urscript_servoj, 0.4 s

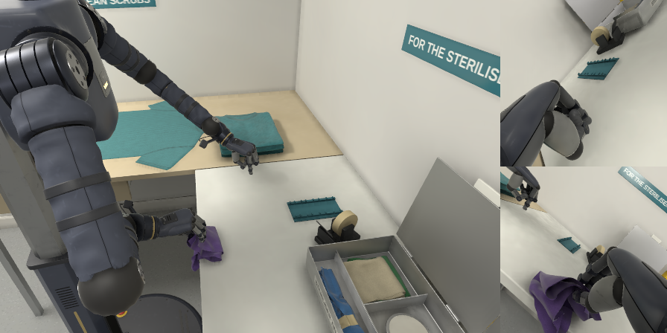R joints 11 40 -100 108 -65 -79 110, 280 -98 928, 51 8 -86, 84 13 52, 1, tips 15 34 125, 22 51 126, 4 50 126, -13 47 122, -28 49 109. L joints 31 46 -74 80 -29 2 81, 517 181 907, 25 -23 -94, -70 63 -34, 0, tips 21 -45 81, 17 -48 125, 6 -44 74, -10 -40 67, -22 -39 60. Torso joints 940. Base. Camera 236 -794 1611, 23 80 -56, 96 -28 -1
servoj([0.2003, 0.6911, -1.7442, 1.8862, -1.1417, -1.3759, 1.9223]) # right
rq_move(253) # right
set_thumb([0.015, 0.034, 0.125]) # right
set_index([0.022, 0.051, 0.126]) # right
set_middle([0.004, 0.050, 0.126]) # right
set_ring([-0.013, 0.047, 0.122]) # right
set_little([-0.028, 0.049, 0.109]) # right
servoj([0.5443, 0.8060, -1.2969, 1.3948, -0.5112, 0.0372, 1.4142]) # left
rq_move(255) # left
set_thumb([0.021, -0.045, 0.081]) # left
set_index([0.017, -0.048, 0.125]) # left
set_middle([0.006, -0.044, 0.074]) # left
set_ring([-0.010, -0.040, 0.067]) # left
set_little([-0.022, -0.039, 0.060]) # left
set_torso([0.940])
set_base([0.000, 0.000, 0.0000])

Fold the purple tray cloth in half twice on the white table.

servoj([0.2510, 0.7995, -1.7331, 2.0721, -1.0635, -1.3058, 1.8019]) # right
rq_move(255) # right
set_thumb([0.016, 0.047, 0.121]) # right
set_index([0.021, 0.043, 0.123]) # right
set_middle([0.004, 0.045, 0.124]) # right
set_little([-0.028, 0.050, 0.109]) # right
servoj([0.5437, 0.8048, -1.2961, 1.3928, -0.5116, 0.0385, 1.4137]) # left
set_middle([0.006, -0.044, 0.075]) # left
set_base([0.000, 0.000, -0.0001])
